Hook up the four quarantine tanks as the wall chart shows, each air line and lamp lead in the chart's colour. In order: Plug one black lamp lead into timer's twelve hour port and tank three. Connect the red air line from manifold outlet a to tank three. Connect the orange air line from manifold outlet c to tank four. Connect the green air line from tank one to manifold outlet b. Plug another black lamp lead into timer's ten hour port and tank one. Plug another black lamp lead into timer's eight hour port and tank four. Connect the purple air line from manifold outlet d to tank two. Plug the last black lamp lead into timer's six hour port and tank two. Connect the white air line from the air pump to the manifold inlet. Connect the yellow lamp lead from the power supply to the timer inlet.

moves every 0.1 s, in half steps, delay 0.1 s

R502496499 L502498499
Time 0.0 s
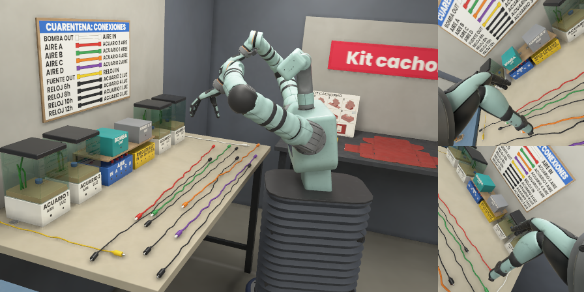C517 R521564728501600500400501507081t513490603i518589604m503590605e590559770 L494589635500600500600500493081t513510603i518411604m503410605e524557559

Lm500501500
Li498500500m500516499
R503498497 Li496500500m500537488
Li496500500m501547468
Li497500500m502536463
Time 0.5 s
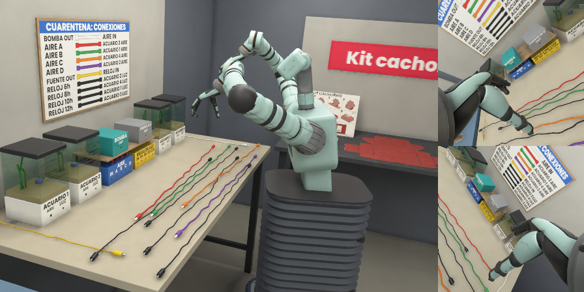C517 R521564728501600500400501507081t513490603i518589604m503590605e590559770 L494590635500600500600500493069t513510603i514411604m504447593e524557559

Lm501516473
hold
Lm500501494
Lm500500496
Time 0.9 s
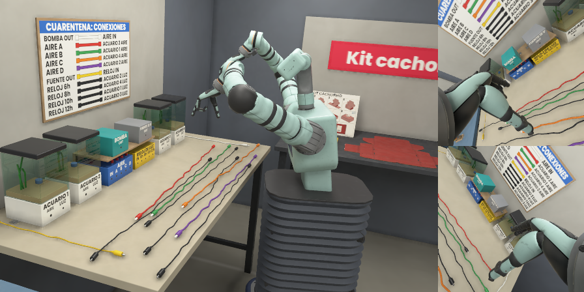C517 R521564728501600500400501507081t513490603i518589604m503590605e590559770 L494590635500600500600500493061t513511603i513411604m505463565e524557559

Rm500499500
Ri498500500m500484499
Ri496500500m500463488
Ri496500500m501453468
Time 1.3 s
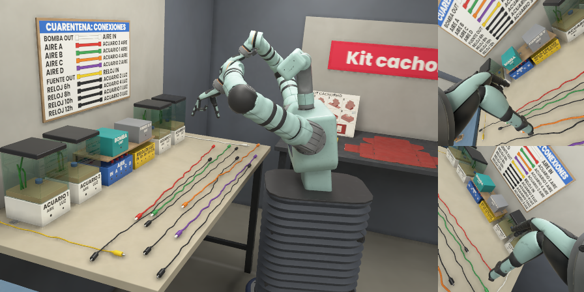C517 R521564728501600500400501507078t513490603i516589604m503572603e590559770 L494590635500600500600500493061t513511603i513411604m505463563e524557559

Ri497500500m502464463
Rm501484473
Rm501496488
Rm500499494
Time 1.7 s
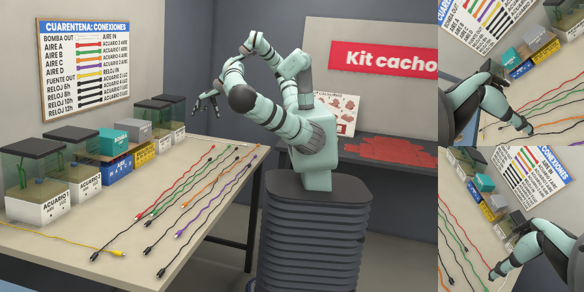C517 R521564728501600500400501507061t513489603i513589604m505537567e590559770 L494590635500600500600500493061t513511603i513411604m505463563e524557559

Rm500500496
R501504498m500500497 L501504498e507492498
R499520498e499514498 L499522498e515488498
R499532498501500498500e503524495 L499534498e515498498
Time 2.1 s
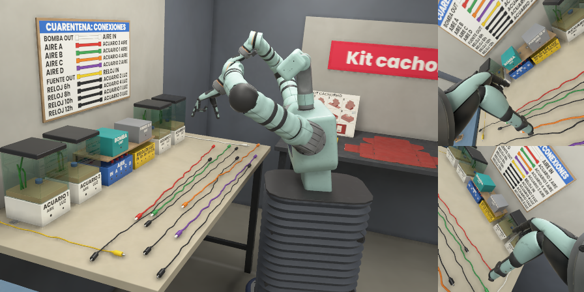C517 R521566728501600500400501507061t513489603i513589604m505537563e590561770 L493592635500600500600500493061t513511603i513411604m505463563e525555559

R501530498e508524492 L501530498e513504499
R504518499e517514492 L503516497e513498499
R509500498501500502500e523496492 L507498496e515488500
R511492497e516490494
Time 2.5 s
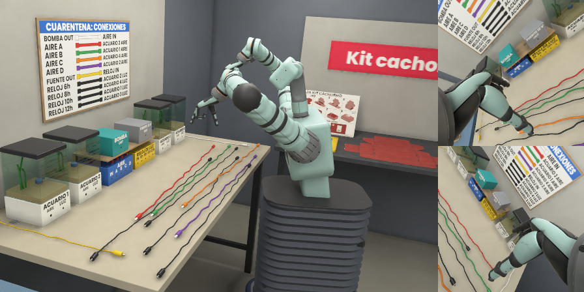C517 R520571728501600500400501507061t513489603i513589604m505537563e593564769 L493597635500600500600500493061t513511603i513411604m505463563e528554559

R509494496499500502500e507494498
hold
L498500499
Rt500504501i500497501 L499500498t500496501i500503501
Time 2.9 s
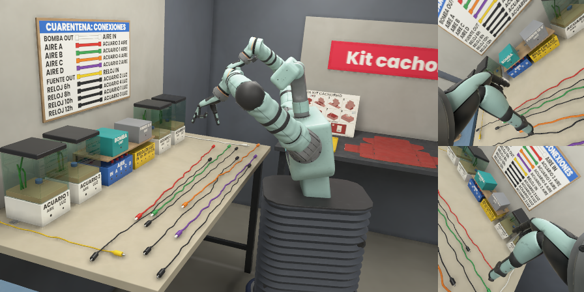C517 R521571728500600500400500507061t513489603i513589604m505537563e594563769 L494597635500600500600500493061t513511603i513411604m505463563e529554559

R499502498t500509501i500491501 L499502487t500491501i500509501
R497506495502500501500t500511501i500489501 L497506474t500489501i500511501
R494512492t500513500i500488500 L490512454498500501500t500487500i500512500
R486522490504500499500t500512500i500488500 L482518435494500500500t500488500i500512500
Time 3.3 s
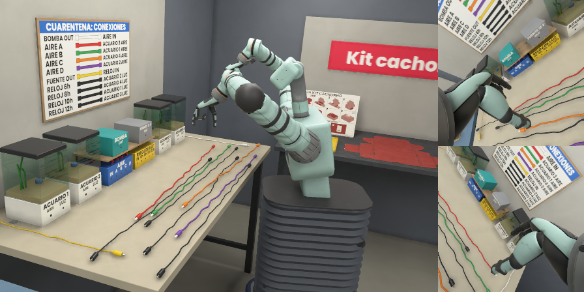C517 R520573728500600501400500507046t513499605i513579605m505537563e594563768 L492598631500600500600500493046t513501605i513421605m505463563e529555556

R478532488506498500500t500512500i500487500 L478526422494500500500t500488500i500513500
R473538486506498500500t500513500i500487500 L474530410494500500500t500487500i500513500
R469544485506498500500t500512500i500488500 L473530408494498500500t500488500i500512500
R467548485506498502500t500509500i500489500 L473530408492498500500t500491500i500511500
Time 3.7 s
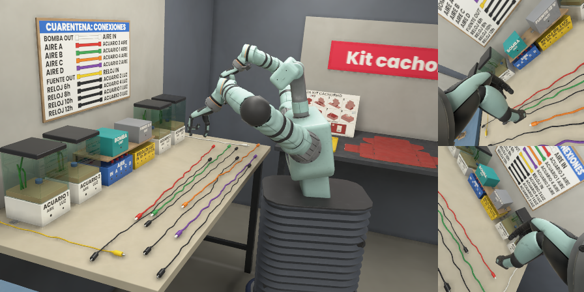C517 R513582725501600506400501506021t513516605i513561605m505537562e592560766 L486606611500600495600500493021t513484605i513439605m505463563e535564540

R465550484506498502500t500509500i500495500 L473530408492500500500t500491500i500505500
R464552486508498500500t500503500i500496500 L473530408494500500500t500497500i500504500
R464552486508498500500t500504500 L475530408494500500500t500496500
R465552484506498502500t500504499i500494499 L475530408491498502500t500496499i500506499m500500499
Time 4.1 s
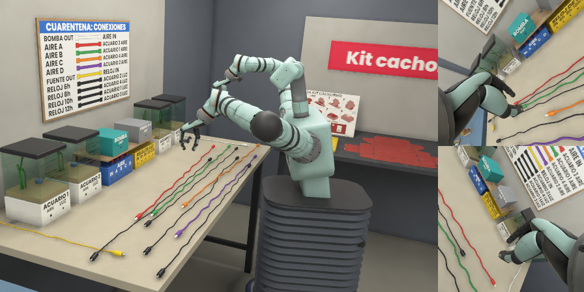C517 R505594723502599512400501505011t513523605i513555605m505537562e587555761 L479613590500599489600499493011t513477605i513445605m505463563e543572529

R465552484508498502500t499500500i500499500e462480473 L473530408491498502500t499500500i500501500m501500500
R464552486508498502500t500501500e455484474 L472530410494500500500t500499500
R462552486506498502500e450494478 L472530410494500500500
R462552486506498502500i499501500e444506483 L473530408493500502500i499499500
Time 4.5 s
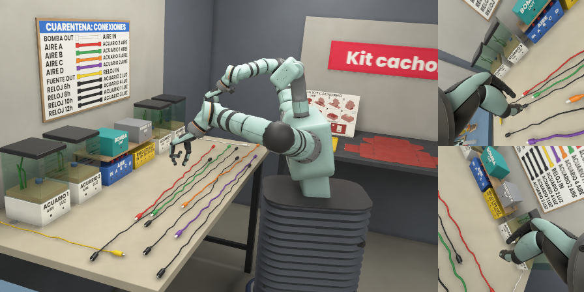C517 R497605720502599517400501504009t513524604i513553605m505537562e581551757 L474619572500599485600499493009t513476604i513446605m506463562e549576524

R464552486506498502500e442512484 L473530408493498502500
R468544487506498502500e448512486 L478524422494498500500
R483524493e469508492 L491510458496500501500
Re490506499
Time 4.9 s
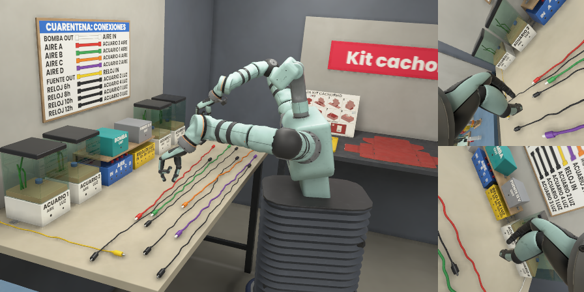C517 R489616717502598522400501502008t513525605i513554605m505537562e569553753 L468626553499598480600499494008t513475605i513446605m506463563e555579521

L503496503
hold
hold
hold
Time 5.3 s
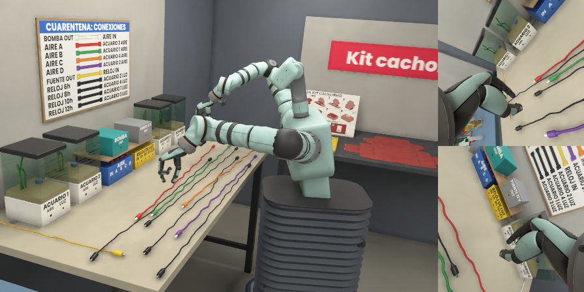C517 R489616717501598521400501502008t513525605i513554605m505537562e569553753 L468626553499598480600500494008t513475605i513446605m506463563e555579521

R502494501 L502496501
R503494503 L504494501
hold
hold
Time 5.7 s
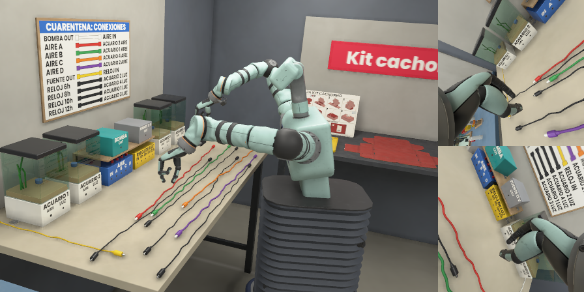C517 R489616717501598521400501502008t513525605i513554605m505537562e569554753 L468626553499598480600500494008t513475605i513446605m506463563e555579521

L501496502
hold
Re490512508
Re484532523
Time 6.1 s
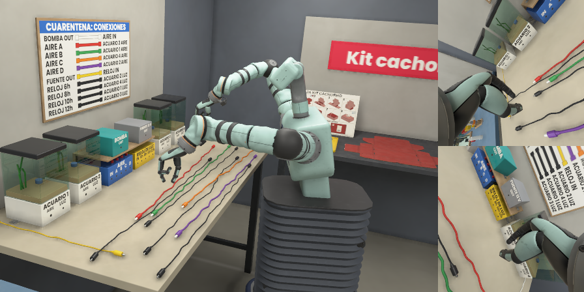C517 R489616717501598522400501502008t513525605i513554605m505537562e568555754 L468626553499598480600500494008t513475605i513446605m506463563e555579521

Re480542528
Re481544526
Re482542522
Re483540518
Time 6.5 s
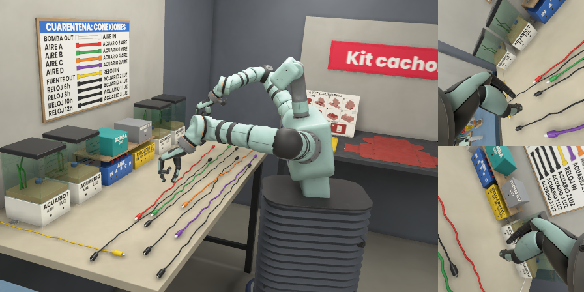C517 R489616717501598522400501502008t513525605i513554605m505537562e565564760 L468626553499598480600500494008t513475605i513446605m506463563e555579521

Re482538514
Re482538512
Re483538510
Re485534508
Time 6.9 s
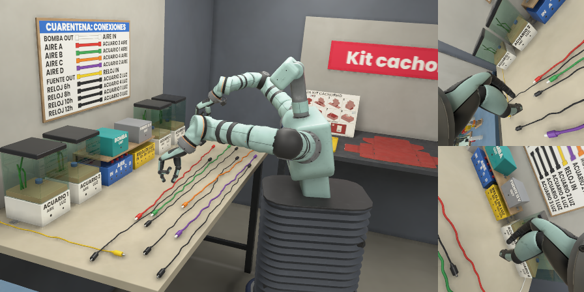C517 R489616717501598522400501502008t513525605i513554605m505537562e562572764 L468626553499598480600500494008t513475605i513446605m506463563e555579521

hold
hold
hold
R486520492504500501500 L490512460496500501500
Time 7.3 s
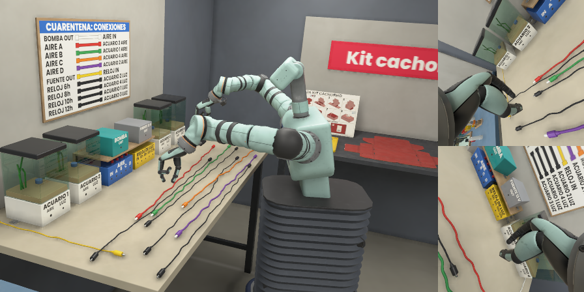C517 R489616717501598521400501502008t513525605i513554605m505537562e561574764 L468626553499598480600500494008t513475605i513446605m506463563e555579521

R468544487506500500500e464498474 L478526422494500500500
R462554486508498500500e463490467 L471532407494500500500
R463552484508498500500e462492465 L471530407494500500500
R465550484508498502500e462492463 L475530408493500502500
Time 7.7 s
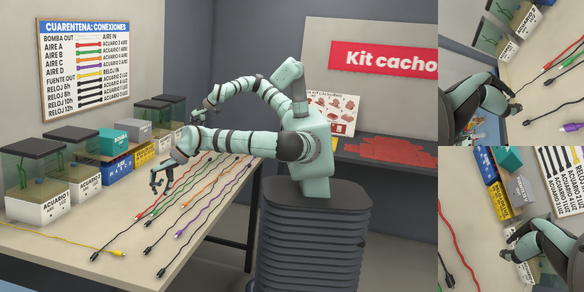C517 R481627714502596527400501502008t513525605i513554605m505537562e554573758 L462633534499597476600499494008t513475605i513446605m506463563e555581520

R466550489508498502500e461496461 L475530408491500502500
R472540490506498502500e463526478 L475528408491498502500
R485522496e472546497 L475526417493498502500
R496506501e489528503 L484514450
